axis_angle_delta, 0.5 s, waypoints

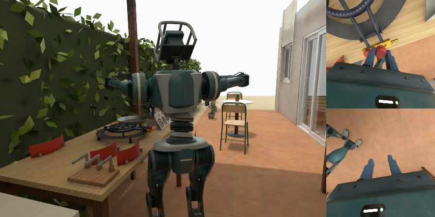R 441 -366 237, -1 0 -100, 79 -61 0, 40. L 426 105 164, -1 1 -100, 41 -91 -2, 29. Base. Camera -1064 281 471, 97 -18 -16, -19 -98 -3

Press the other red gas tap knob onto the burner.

right position: 0.0 0.0 0.0
left position: 0.3 -2.3 -0.3; rotation: -0.03 -0.08 1.00 6.0; gripper: 0.0
base: 0.0 0.0 0.0
